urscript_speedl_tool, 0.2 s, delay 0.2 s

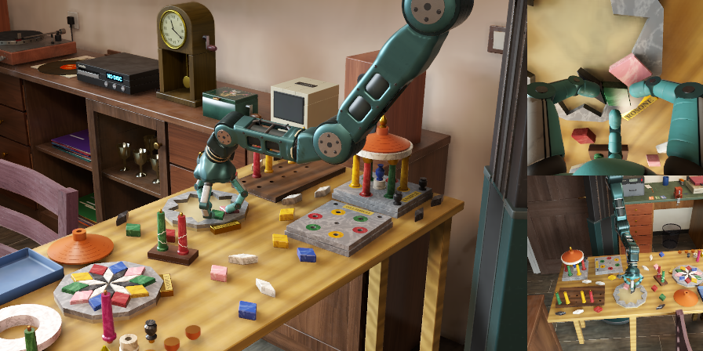R -114 751 1652, 0 100 0, 64 0 -77, 44, tips 0 -31 136, 26 15 136, -26 15 137. Base. Camera 1615, 0 37 93, 100 0 0

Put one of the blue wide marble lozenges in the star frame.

speedl(in_tool([0.006, 0.063, -0.066, 0.00, -0.01, 0.24]), a=5)
rq_move(173)
set_thumb([0.000, 0.000, 0.000])
set_index([0.000, 0.000, 0.000])
set_middle([-0.008, 0.005, 0.000])
set_base([0.000, 0.000, 0.00])
